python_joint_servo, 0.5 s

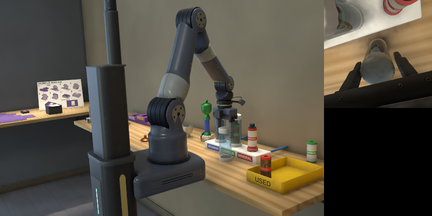R joints -14 31 105 1 44 13, 422 94 123, 0 1 -100, 1 -100 -1, 68. Torso joints 527. Base. Camera -588 -1045 503, 51 84 -16, 85 -52 -5
arm.servo_j([-0.248, 0.540, 1.835, 0.009, 0.763, 0.232])
arm.gripper.move(0.068)
torso.move(0.527)
base.move(0.000, 0.000, 0.000)

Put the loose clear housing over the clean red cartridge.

arm.servo_j([-0.247, 0.514, 1.827, 0.008, 0.798, 0.227])
arm.gripper.move(0.052)
